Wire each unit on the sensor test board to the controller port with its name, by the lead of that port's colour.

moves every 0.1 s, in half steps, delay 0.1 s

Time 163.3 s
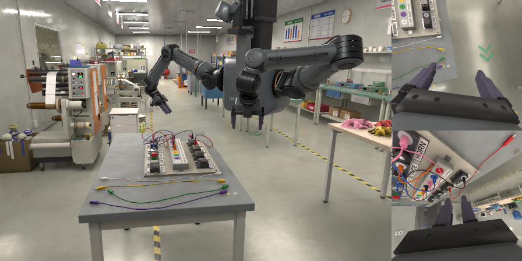C514 R456592746560571463553500585024e466494713 L552568543509587549598500482094e621495498

B491542450
B491546445
B492542450
B494531463
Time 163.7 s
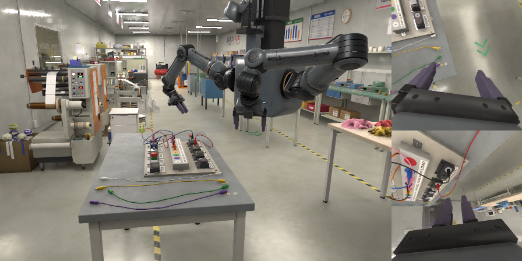C514 R491592752554571454565500576024e496494718 L555568537517587547594500467094e616495481

B497514483
hold
hold
hold
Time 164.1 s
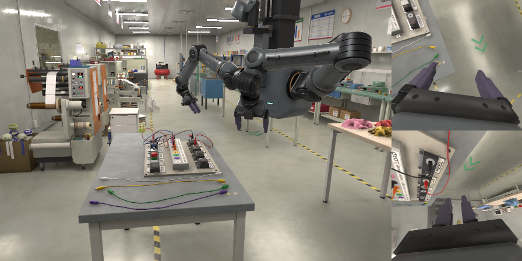C514 R502592752551571452569500573024e502494719 L555568535519587546593500463094e614495478

hold
hold
hold
R498500501505500504509
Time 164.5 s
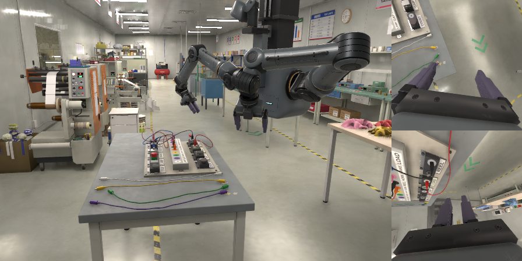C514 R501592752551571452569500573024e502494719 L555568535519587546593500463094e614495478

R498502504513502508500
R495504508519504514500
R495504510525506520500
R495504515529506522500
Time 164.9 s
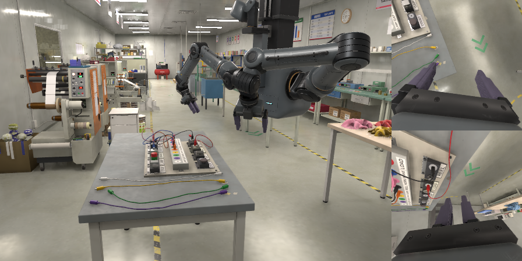C514 R501593754544580459570498571027e509486719 L555568535519587546593500463094e614495478

R494504516529506522500
R494504516529506522500
R493504519530506521500
R493502522529504519500
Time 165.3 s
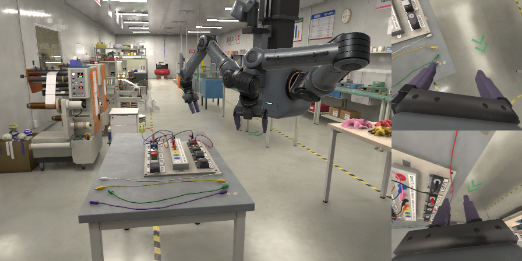C514 R500594757528593477574495567033e521477720 L555568535519587546593500463094e614495478

R494502520528504520500
R494504520529506522500
R494506520529506522500
R494510520529504522500
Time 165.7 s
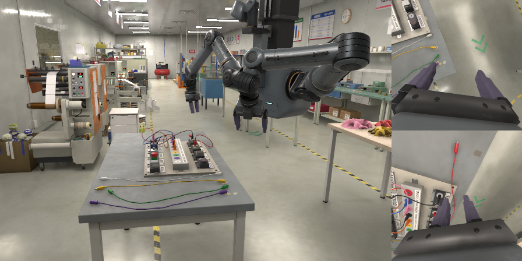C514 R498595762512599497578492562033e531472719 L555568535519587546593500463094e614495478

R493516522529504522500
R493526522529506522500
R494534520529506522500
R494540520530506521500
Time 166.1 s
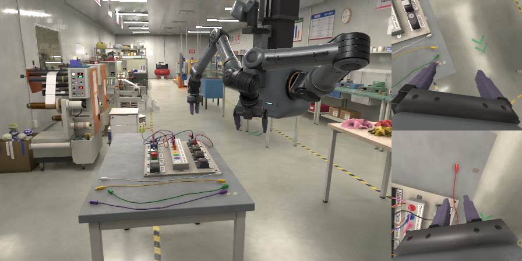C514 R497599767496598519582493557033e536472721 L555568535519587546593500463094e614495478

R494546520530506521500
R494552520529504522500
R494554520529504522500
R496554519530506521500
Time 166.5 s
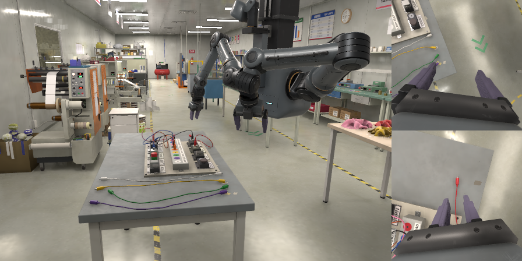C514 R496610771481590540585494553033e535480727 L555568535519587546593500463094e614495478

R496552519530506521500
R495546518529506522500
R495536515529506522500
R498526511526504519500
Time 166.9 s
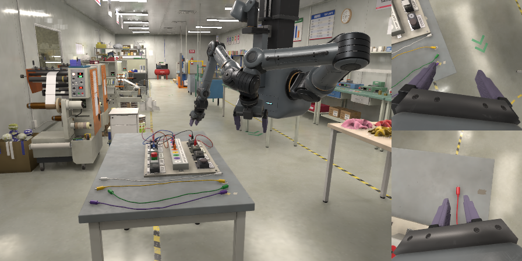C514 R494621775470575559588498547033e529493733 L555568535519587546593500463094e614495478

R497520507523504516500
R498514504515502512500
R499508503508500505500
R501504502
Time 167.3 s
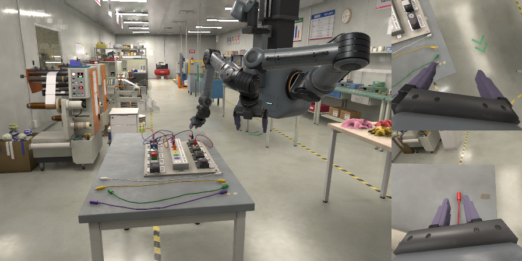C514 R494625776464562570589500545033e524501735 L555568535519587546593500463094e614495478

R500502500
hold
hold
R497500507500504500500
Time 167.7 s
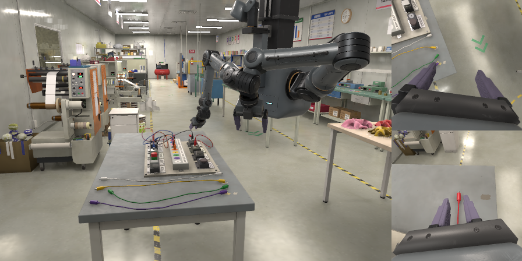C514 R494625776464562570589500545033e524502735 L555568535519587546593500463094e614495478

R494502513500506500500
R488510522500508500500
R486524530500510500500
R482540535500512500500
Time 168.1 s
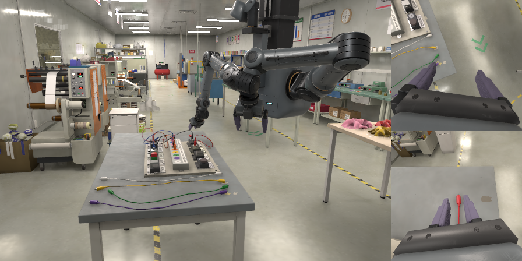C514 R492628781469561572592500540033e523505736 L555568535519587546593500463094e614495478

R484552534500512500500
R488544525500510500500
R493528514500506500500
R498512508
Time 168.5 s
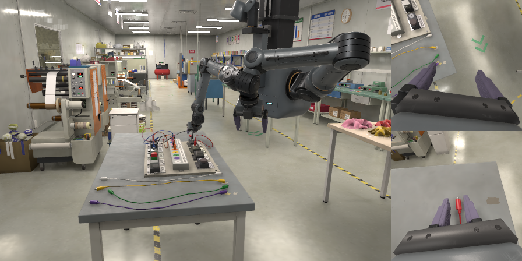C514 R489637787474561574594500533033e518515736 L555568535519587546593500463094e614495478

R501504502500502500500
hold
hold
R502514499500496500500
